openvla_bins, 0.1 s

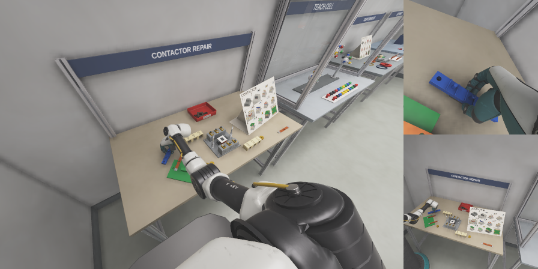R -206 109 849, 0 70 72, -98 -16 15, 20, tips 15 30 124, 23 65 125, 6 65 125, -9 40 61, -21 40 55. Base. Head -32 46. Camera 709, 0 -69 -72

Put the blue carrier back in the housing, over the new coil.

128 126 126 128 128 128 15 128 128 128 128 128 128 128 128 128 128 128 128 127 128 127 128 128 128 128 128
